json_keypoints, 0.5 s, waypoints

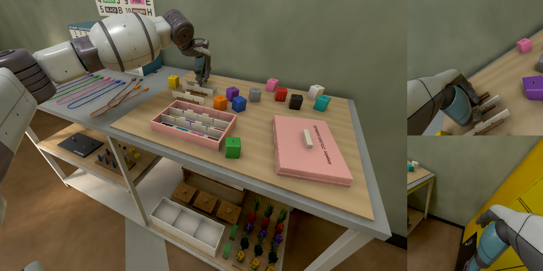R 635 -538 248, 0 0 -100, 100 0 0, 119, tips 21 -14 152, 30 130 154, 6 130 155. L 844 565 57, 6 2 -100, -97 -24 -6, 14, tips 21 -41 153, 29 -75 155, 6 -75 154. Base. Head 40 39. Camera 247 55 378, 59 50 -63, 64 -77 0
{"right": {"points": [634.8, -538.2, 368.1, 565.3, -538.2, 248.1, 704.3, -538.1, 248.1], "thumb": [21.3, -13.6, 151.9], "index": [30.0, 129.6, 153.6], "middle": [5.7, 130.2, 154.5]}, "left": {"points": [836.4, 562.9, 176.6, 827.3, 560.7, 55.8, 859.9, 568.7, 57.9], "thumb": [21.0, -40.6, 152.8], "index": [29.4, -74.6, 154.7], "middle": [6.0, -74.6, 154.5]}, "base": [0.0, 0.0, 0.000], "head": [0.699, 0.681]}

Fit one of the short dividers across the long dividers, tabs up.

{"right": {"points": [634.7, -538.2, 368.2, 565.2, -538.2, 248.2, 704.2, -538.1, 248.2]}, "left": {"points": [836.4, 563.1, 165.6, 834.1, 562.5, 45.2, 853.5, 567.2, 46.5], "thumb": [21.1, -47.8, 153.4], "index": [29.4, -64.9, 154.8], "middle": [6.0, -64.7, 154.6]}, "base": [-0.1, 0.0, 0.000], "head": [0.696, 0.682]}
